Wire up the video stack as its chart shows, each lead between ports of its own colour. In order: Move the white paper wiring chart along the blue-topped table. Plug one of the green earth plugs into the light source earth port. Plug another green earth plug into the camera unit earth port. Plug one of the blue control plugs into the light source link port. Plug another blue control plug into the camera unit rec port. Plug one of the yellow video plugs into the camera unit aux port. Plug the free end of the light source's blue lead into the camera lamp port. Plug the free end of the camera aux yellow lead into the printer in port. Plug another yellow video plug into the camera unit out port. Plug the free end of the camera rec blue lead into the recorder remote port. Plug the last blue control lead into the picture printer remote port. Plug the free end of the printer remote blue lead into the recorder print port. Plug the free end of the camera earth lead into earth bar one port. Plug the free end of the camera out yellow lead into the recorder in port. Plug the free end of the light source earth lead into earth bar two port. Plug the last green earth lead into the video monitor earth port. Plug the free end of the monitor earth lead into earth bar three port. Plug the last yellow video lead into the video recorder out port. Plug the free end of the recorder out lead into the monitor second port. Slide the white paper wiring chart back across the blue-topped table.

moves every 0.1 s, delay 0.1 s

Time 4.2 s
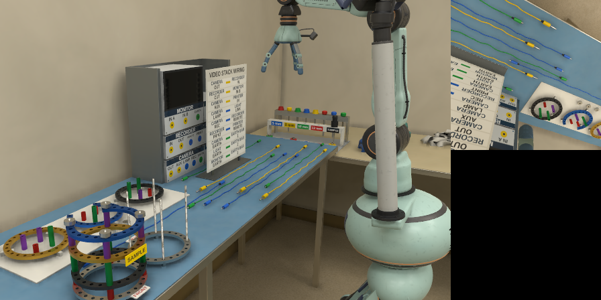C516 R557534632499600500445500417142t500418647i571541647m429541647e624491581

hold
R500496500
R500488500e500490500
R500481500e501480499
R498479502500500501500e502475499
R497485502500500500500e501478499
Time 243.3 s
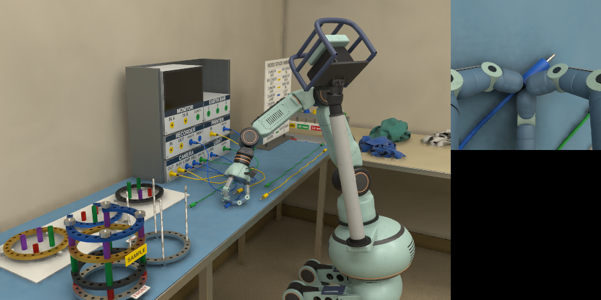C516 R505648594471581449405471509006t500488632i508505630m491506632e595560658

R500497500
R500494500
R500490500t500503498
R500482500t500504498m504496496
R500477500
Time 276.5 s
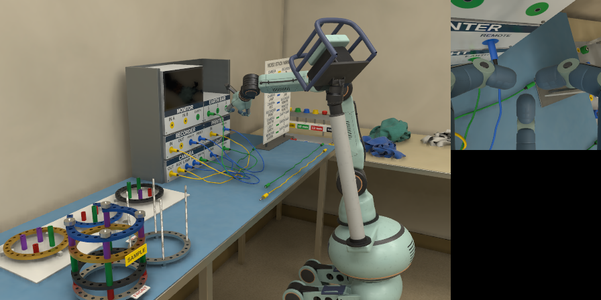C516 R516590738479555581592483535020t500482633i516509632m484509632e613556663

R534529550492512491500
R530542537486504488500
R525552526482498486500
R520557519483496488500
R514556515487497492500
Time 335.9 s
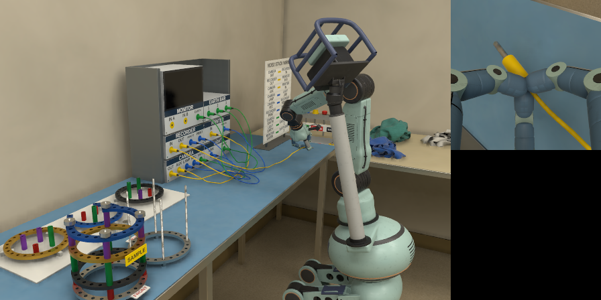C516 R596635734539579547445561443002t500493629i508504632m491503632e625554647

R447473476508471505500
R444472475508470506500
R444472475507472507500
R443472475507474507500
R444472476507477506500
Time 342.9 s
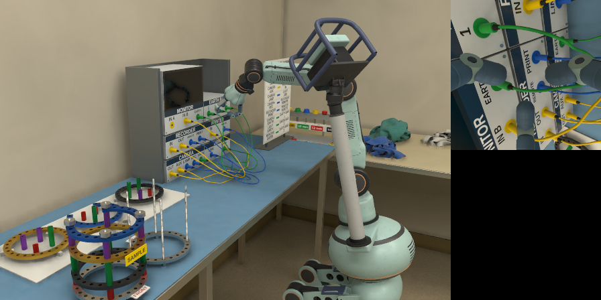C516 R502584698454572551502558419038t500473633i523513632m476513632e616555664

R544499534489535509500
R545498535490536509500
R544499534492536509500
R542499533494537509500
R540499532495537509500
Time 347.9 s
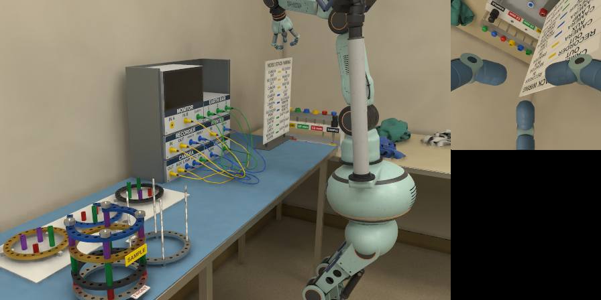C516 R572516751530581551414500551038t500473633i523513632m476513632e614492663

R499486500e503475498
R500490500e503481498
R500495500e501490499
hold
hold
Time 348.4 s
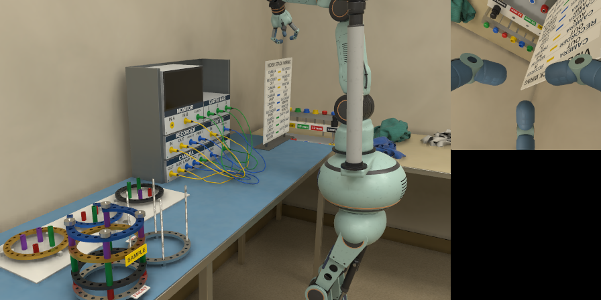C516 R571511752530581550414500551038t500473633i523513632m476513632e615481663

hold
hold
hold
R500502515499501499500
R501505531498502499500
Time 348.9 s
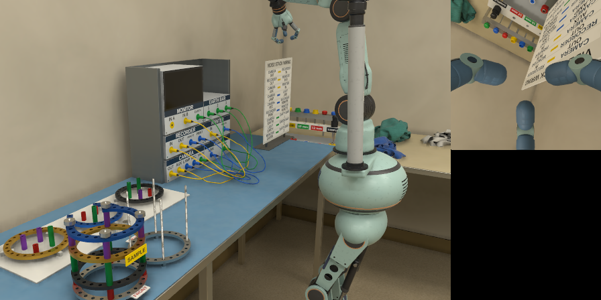C516 R572511752530581550414500551038t500473633i523513632m476513632e615481663

R501508546498502499500
R501509554498502499500
R502509558
R502510559
R502509557
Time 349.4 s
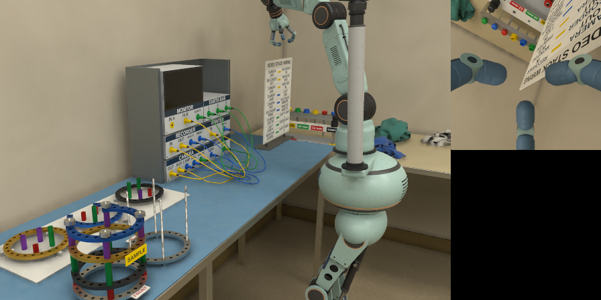C516 R573516779533583546416504554038t500473633i523513632m476513632e603488681

R502510557502498501500
R501512556503497501500
R500515551504498501500
R497518535
R494518516502499501500
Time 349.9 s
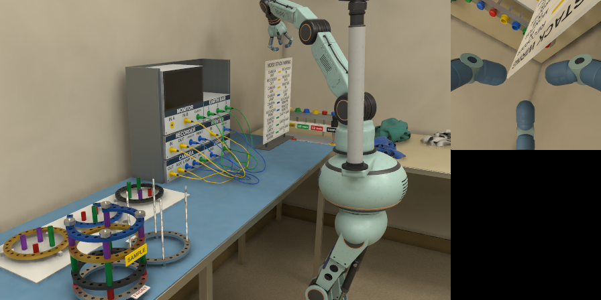C516 R573523808531582549414501552038t500473633i523513632m476513632e595504706

R495511504
hold
R500500500
hold
hold
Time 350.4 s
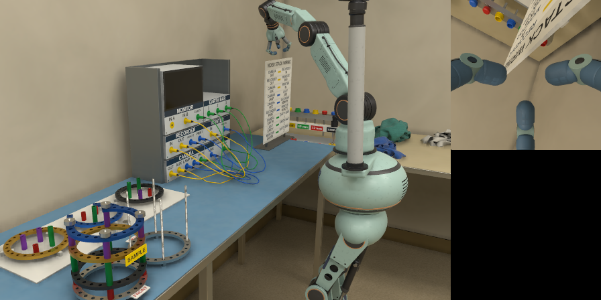C516 R572527811530581550414500551038t500473633i523513632m476513632e594505708

hold
R500498500
hold
hold
hold
R499512500
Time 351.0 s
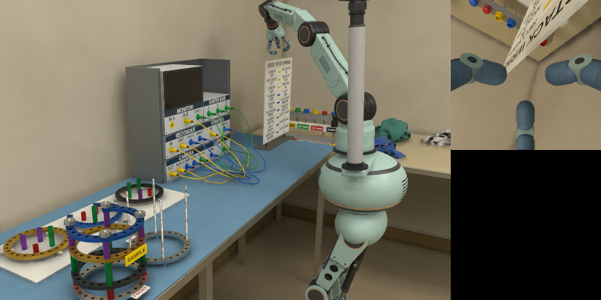C516 R572527811530581550414500551038t500473633i523513632m476513632e594506708

R497524500
R497528500
R497527500
R498525500
R500521500
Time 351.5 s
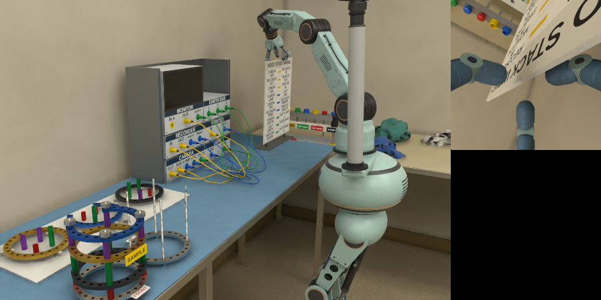C516 R570540811530581550414500551038t500473633i523513632m476513632e595503706

R500512500
hold
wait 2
Rt500506500i496498500m504498500
R501500500
Rt500505500i496498500m504498500
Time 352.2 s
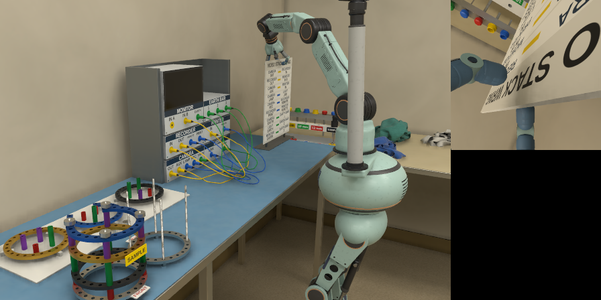C516 R570544811530581550414500551036t500474633i523513632m477513632e595502705

Rt500503500i496497500m504498500
Rt500503500i496497500m504498500
Rt500503500i496497500m504498500
Rt500503500i496498500m504498500
Rt500504500i496498500m504498500
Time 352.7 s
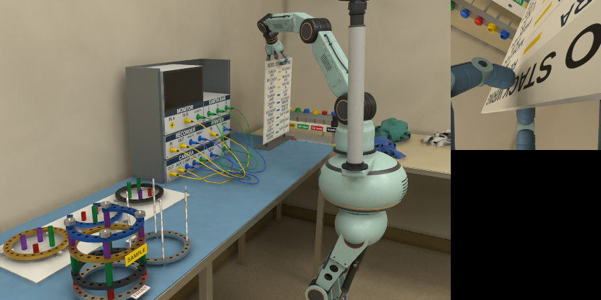C516 R571544811530581550414500551022t500481633i516509633m483510633e595502705

Rt500504500i496498500m504498500
Rt500504500i496498500m504498500
Rt500499500i496498500m504497500
Ri496498500m504497500
R500500500i496497500m504497500
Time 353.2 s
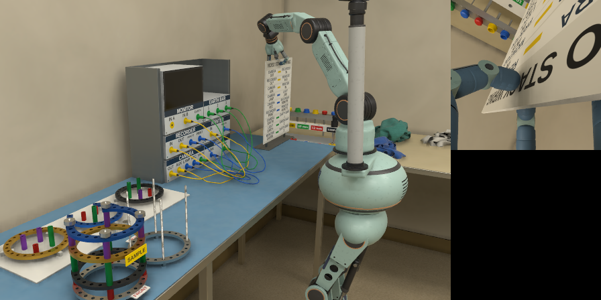C516 R571544811530581550414500551011t500485633i511506633m489506633e595502705

Ri496497500m505498500
Ri495497500m505498500
Rt500503499i497499498m503499498
Rt500510495i489494491m510494491
Rt500506500i497499499m503498499
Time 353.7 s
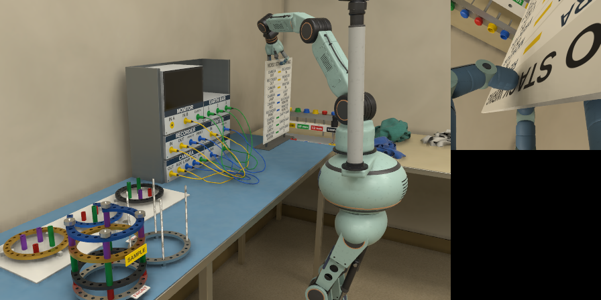C516 R571544811530581550414500551005t500484633i507503634m493504634e595502705

Rt500505497i491496494m509496494
Rt500511491i483490484m517491485
Rt500518484i476486472m524486473
Ri476487473m523487474
Rt500518486i476486474
Rm523486475
R501500500
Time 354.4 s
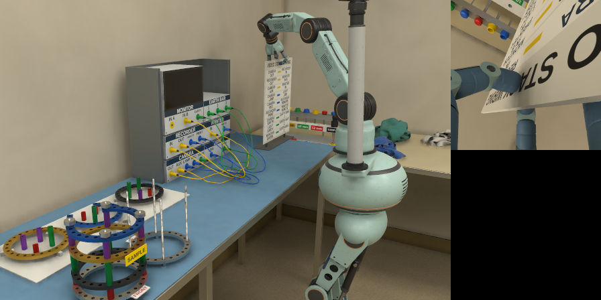C516 R571544811530581550414500551000t500487632i505503633m495503632e595502705

hold
R502500500m523486474
hold
R501500500
R501500499
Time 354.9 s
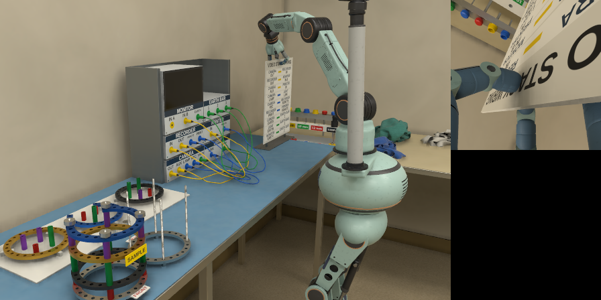C516 R571544811530581550414500551000t500487632i505503633m495503632e596501704

hold
hold
hold
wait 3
R501499501
R501497500
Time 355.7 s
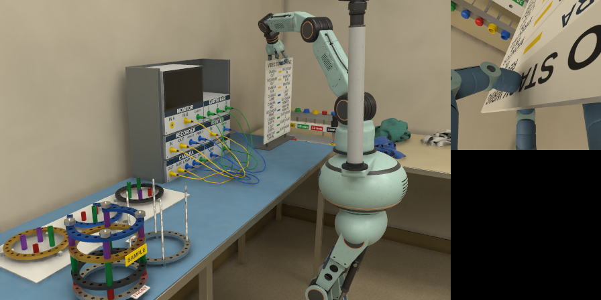C516 R571544810530581550414500551000t500487632i505503633m495503632e596501704

R501495500
R502491498
R504488494t500518485i476486473
R505486490
R507485486500499499500
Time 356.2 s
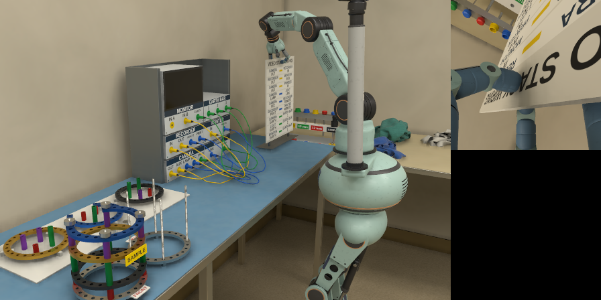C516 R572542810530581550414500551000t500487632i505503633m495503633e597500703

R508482482
R509483478
R511484474
R513486470
R514487467
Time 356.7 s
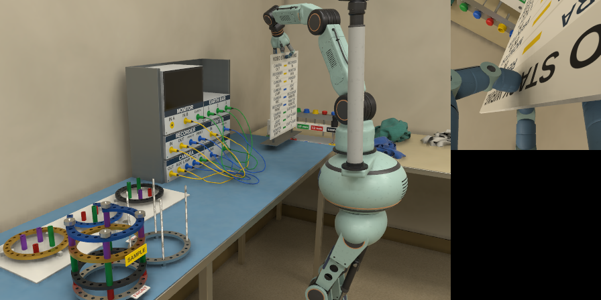C516 R577534800530581551414500550000t500487632i505503633m495503633e602493693

R513489465
R511490463
R508491462
R506491462
R504492461
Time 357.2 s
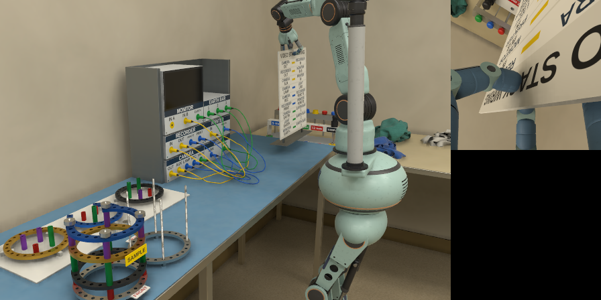C516 R584530781530581551413500550000t500487632i505503633m495503633e611484675

R502492460499499500500
R499493461
R496495461
R492496461
R490496461
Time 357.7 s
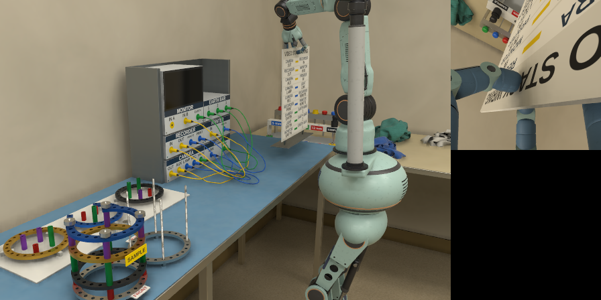C516 R584527760529581551413500549000t500487632i505503633m495503633e620481659

R487496462
R485496462
R483497463
R481498463
R479498464500501499500
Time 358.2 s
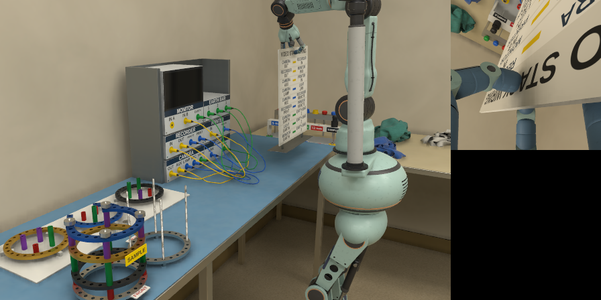C516 R577526739529581551413500549000t500487632i505503633m495503633e627480653

R479498464
R479498463499500500500
R479498463
R479498464
R479498464
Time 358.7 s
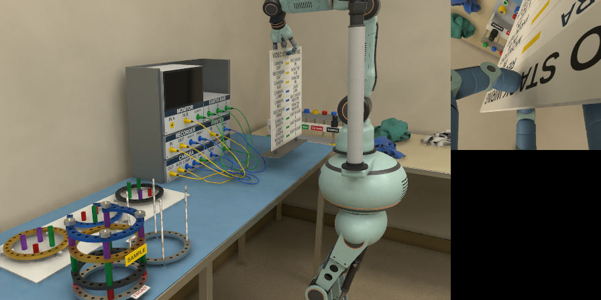C516 R567526719529581551413500550000t500487632i505503633m495503633e629480654

R478498463
R478498464
R477498466
R475499466
R475499468
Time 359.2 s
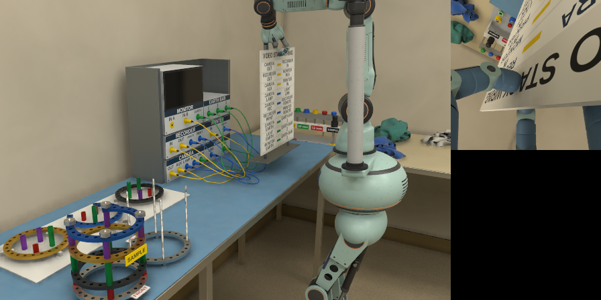C516 R555526699529581551413500550000t500487632i505503633m495503633e623480657

R476499472500500500500
R477499476
R480499479
R483498483
R486498488
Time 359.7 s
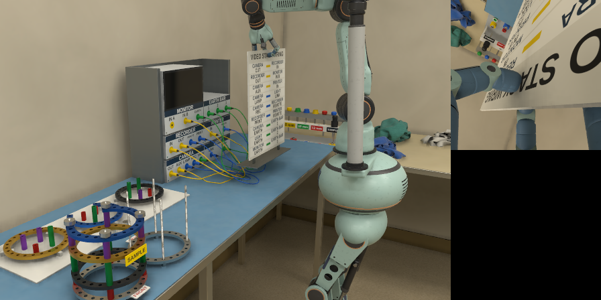C516 R543526685529581551413500550000t500487632i505503633m495503633e611482656

R490498492
R494498495
R497498497
hold
hold
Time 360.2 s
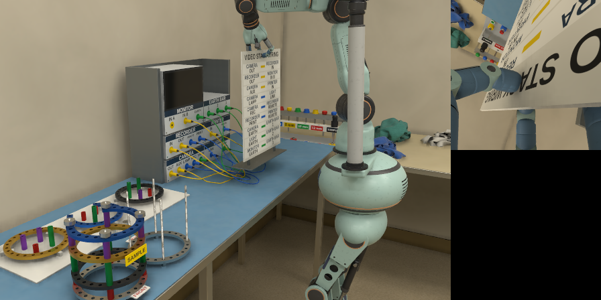C516 R538526681529581551413500550000t500487632i505503633m495503633e606483656

hold
hold
hold
R501498499
hold
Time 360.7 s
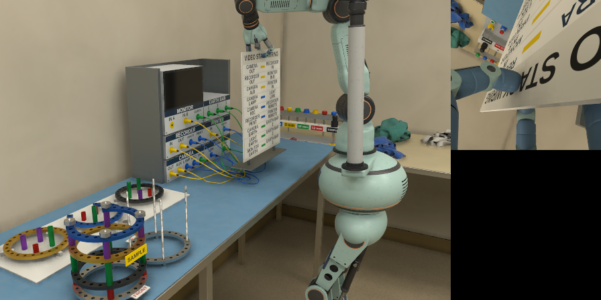C516 R538526681529581551413500550000t500487632i505503633m495503633e606483656

hold
R500498500500500499500
hold
hold
hold
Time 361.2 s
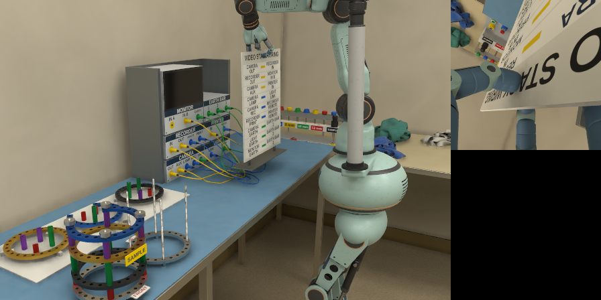C516 R538527681529581551413500550000t500487632i505503633m495503633e606483656

R498498500
R495498502
R493498503
R490498504
R488498506
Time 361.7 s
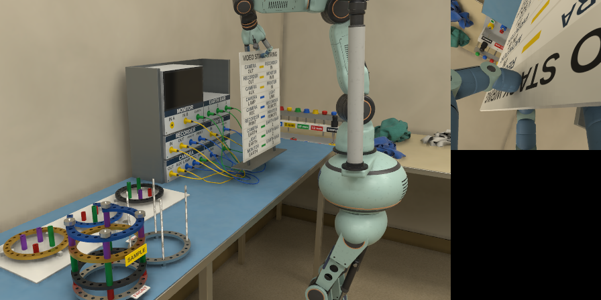C516 R536527682529581551413500550000t500487632i505503633m495503633e604483656

R486499507
R484500508
R482500509
R482500509
R482501509
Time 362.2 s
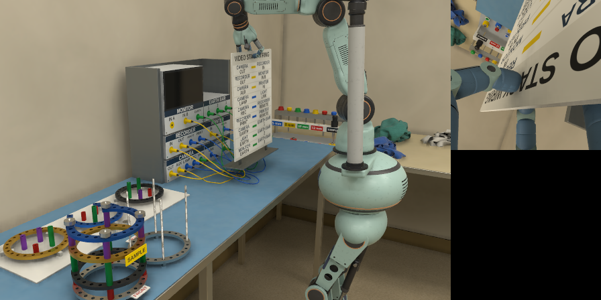C516 R527527686530581551413500550000t500487632i505503633m495503633e595486656

R482502508
R482502508
R482502509
R483503508
R484504508500499500500
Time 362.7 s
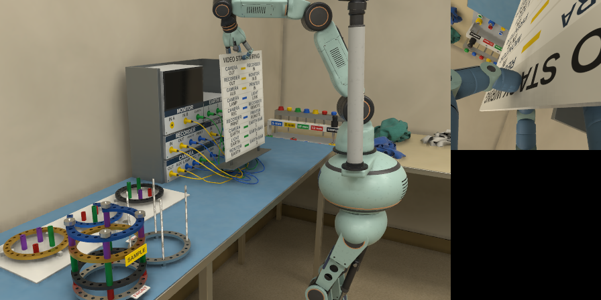C516 R517529691530581551413501550000t500487632i505503633m495503633e585491657

R485504508
R486505507
R487506506
R489506506
R491506505500499501500
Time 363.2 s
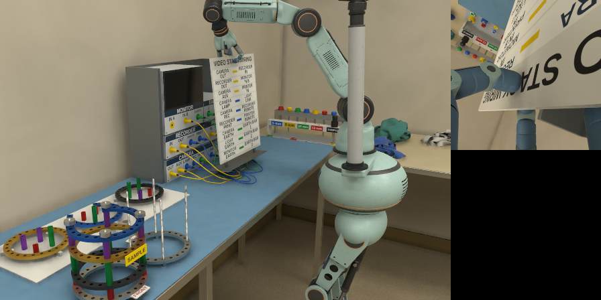C516 R509533695530581551413501549000t500487632i505503633m495503633e576496659

R492506504
R494505503
R496504502
R497503501
R498502500
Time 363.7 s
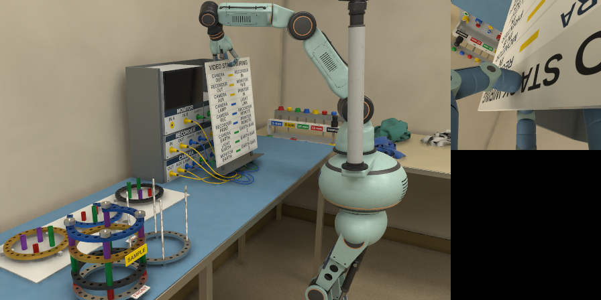C516 R505537698529581551413500548000t500488632i505503633m495503633e573498660

R499500500
R499499500
hold
hold
hold
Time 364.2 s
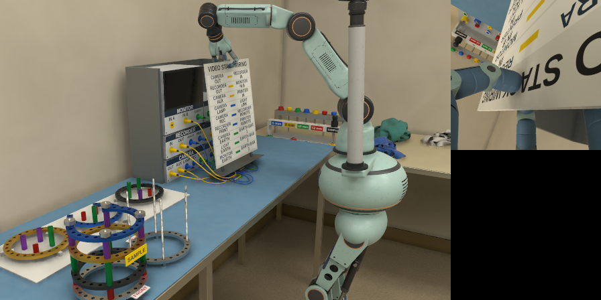C516 R504538698529581551413500548000t500488632i505503633m495503633e572499660

R499498500500499500500
R496498501
R493498503
R490499505500499501500
R487499506500498501500
R486498506501498500500
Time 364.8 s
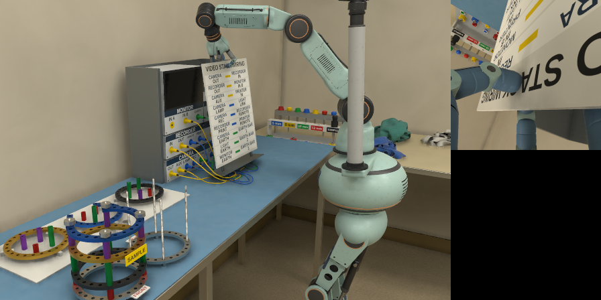C516 R501538699528581551412500547000t500488632i505503633m496503633e569501660

R485498506501498500500
R485498506
R486498506500498501500
R488498505
R492497504
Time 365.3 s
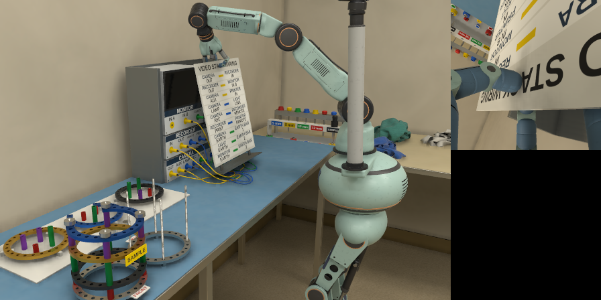C516 R493538703526581552410501544000t500487632i505503633m496503633e560509662

R495498502
hold
hold
hold
hold
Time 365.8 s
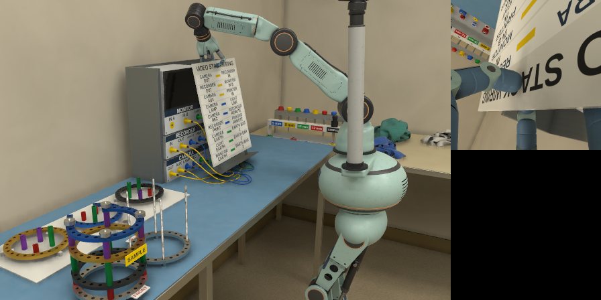C516 R491538704526581552410501544000t500487632i505503633m496503633e557512662

hold
hold
hold
R499498500
R499499500
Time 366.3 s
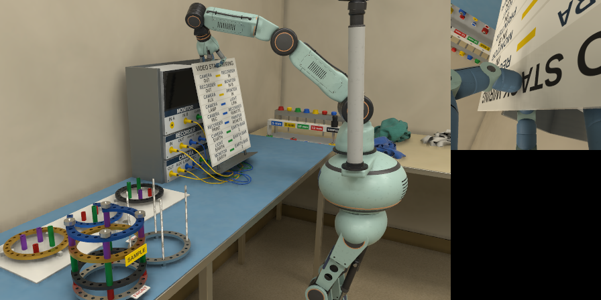C516 R491538704526581553410500544000t500487632i505503633m496503633e557512662

R498501500
R497502500
R497504500
R496505500
R496504500
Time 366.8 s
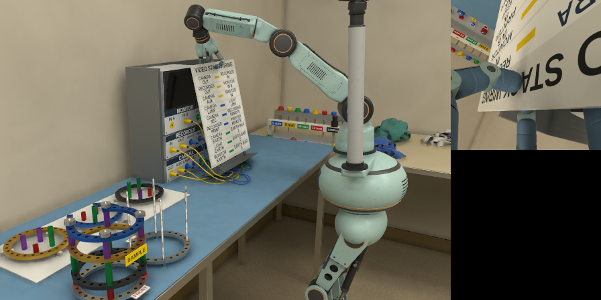C516 R490540704526581553410500544000t500487632i505503633m496503633e556513662

R496504500
R497503500
hold
R499501500
hold
hold
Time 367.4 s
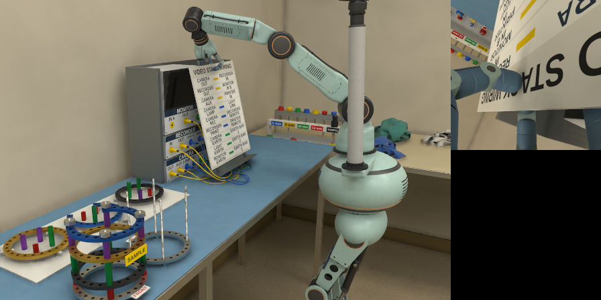C516 R488542704526581552410501544000t500488632i505503633m496504633e555515663

R501500499
R503500498
R506499496
R509499495
R512499494501501501500
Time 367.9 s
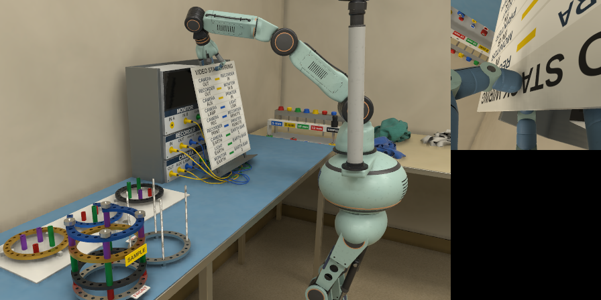C516 R490542703526581553410501544000t500488632i505503633m496503633e557512662

R515499492
R517499491500502500500
R519499490
R519500490500501501500
R519500491500502501500
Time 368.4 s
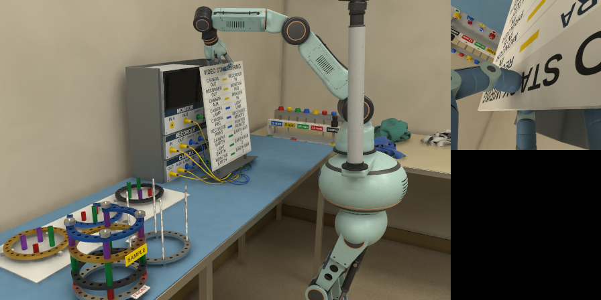C516 R500541699527581552411500546000t500488632i505503633m495503633e567502660

R518503492
R516503493
R514502493500501499500
R510503494
R506503496499501500500
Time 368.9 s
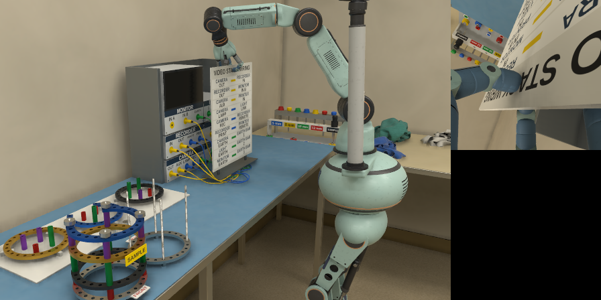C516 R509542695528581552412499548000t500487632i505503633m495503633e577495658

R504503498
R501502499
R499502499
hold
hold
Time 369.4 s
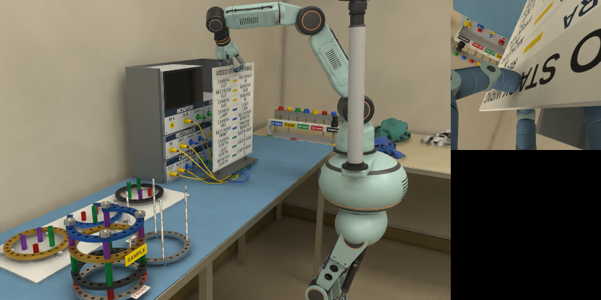C516 R511542694528581551413499549000t500487632i505503633m495503633e580493658

Rt500514489i481489481m519489481
Rt500505497i492496495m507496495
R499502500t500499500i501500500m499500500
R499502500500500499500t500497500i503502500m498501500
Rt500495500i504502500m496503500
Rt500483499i515509499m485509499
Rt500482501i517510500m483510500
Rt500490501i514508500
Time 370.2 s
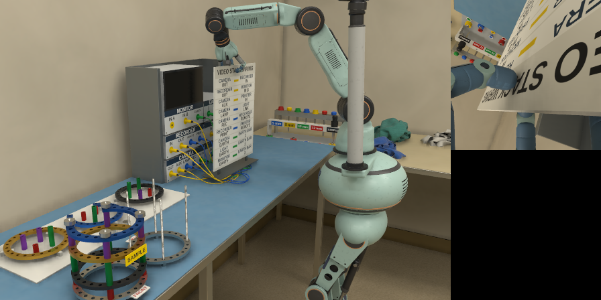C516 R510543694529581551413500549015t500479632i511506633m489506633e579494658

Rt500501500i507504500m493504500
Rt500503500
hold
hold
R500499500t500501499
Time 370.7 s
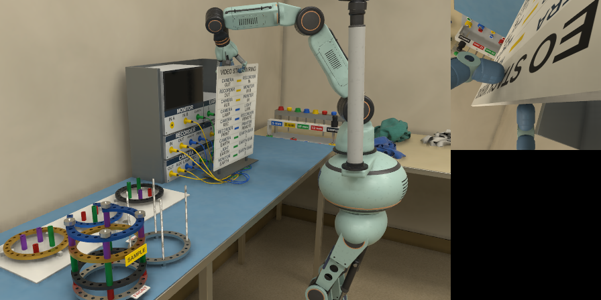C516 R510542694529581551413500549041t500471633i525514633m476514633e579494658

hold
R499499500
hold
hold
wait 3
Rt500495504i510506509m490506510
